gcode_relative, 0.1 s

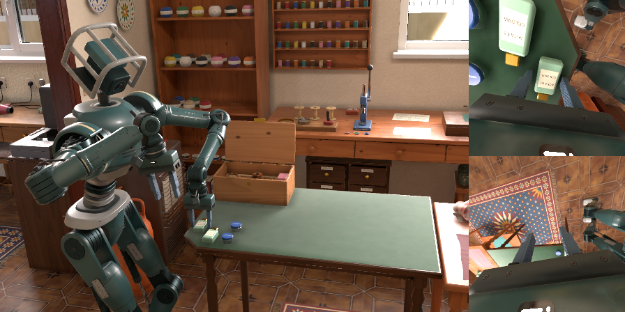R 377 -323 1132, 18 1 -98, -98 0 -18, 49. L 301 118 801, 0 0 -100, -100 0 0, 56. Base. Camera 959 -1574 1740, -27 90 -35, 96 27 -5

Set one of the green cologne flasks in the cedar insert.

T2 G91 G1 X-0.2 Y0.1 Z-0.3 A0.0 B0.0 C0.0 S53.0
